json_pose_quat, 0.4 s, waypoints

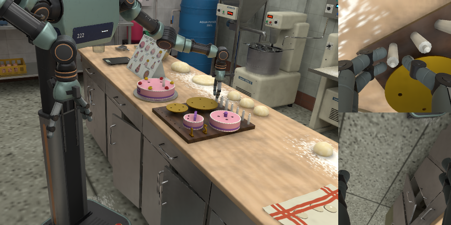R 359 -358 267, 0 0 -100, 0 100 0, 126, tips 0 -75 146, 12 74 147, -12 74 147. L 433 654 81, 1 0 -100, 50 -87 0, 21, tips 0 19 146, 12 -19 147, -12 -19 147. Base. Camera 1061 -965 727, -46 79 -41, 85 52 6
{"right": {"position": [0.359, -0.358, 0.267], "rotation": [0.001, 0.000, -1.000, 0.000], "gripper": 0.126, "thumb": [0.000, -0.075, 0.146], "index": [0.012, 0.074, 0.147], "middle": [-0.012, 0.074, 0.147]}, "left": {"position": [0.433, 0.654, 0.081], "rotation": [0.001, 0.967, 0.256, 0.002], "gripper": 0.021, "thumb": [0.000, 0.019, 0.146], "index": [0.012, -0.019, 0.147], "middle": [-0.012, -0.019, 0.147]}, "base": [0.000, 0.000, 0.000]}

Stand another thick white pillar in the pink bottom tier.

{"left": {"position": [0.433, 0.654, 0.077], "rotation": [0.000, 0.967, 0.256, 0.003], "gripper": 0.019, "thumb": [0.000, 0.017, 0.146], "index": [0.012, -0.017, 0.147], "middle": [-0.012, -0.017, 0.147]}}
